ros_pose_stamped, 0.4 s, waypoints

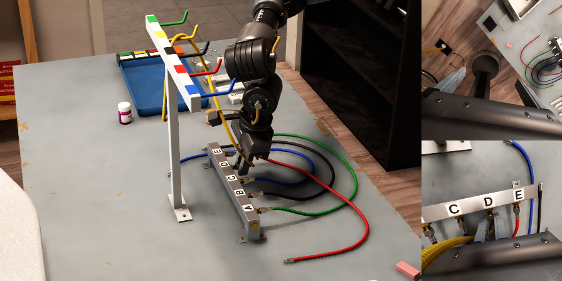R 403 -550 40, -2 -26 -97, -53 -82 23, 12. L 387 -21 408, 0 0 -100, 0 -100 0, 110. Camera 1438 222 892, -66 -55 -52, -63 77 -1
right_pose: {position: {x: 0.4029, y: -0.5498, z: 0.0402}, orientation: {x: 0.953, y: -0.274, z: 0.025, w: 0.128}}
right_gripper: {position: 0.0119}
left_pose: {position: {x: 0.3866, y: -0.0206, z: 0.4081}, orientation: {x: -1.000, y: 0.000, z: 0.000, w: 0.000}}
left_gripper: {position: 0.1100}

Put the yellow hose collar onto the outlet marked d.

right_pose: {position: {x: 0.4040, y: -0.5499, z: 0.0400}, orientation: {x: 0.957, y: -0.280, z: 0.048, w: 0.063}}
right_gripper: {position: 0.0001}
left_pose: {position: {x: 0.3862, y: -0.0204, z: 0.4080}, orientation: {x: -1.000, y: -0.001, z: 0.000, w: 0.000}}
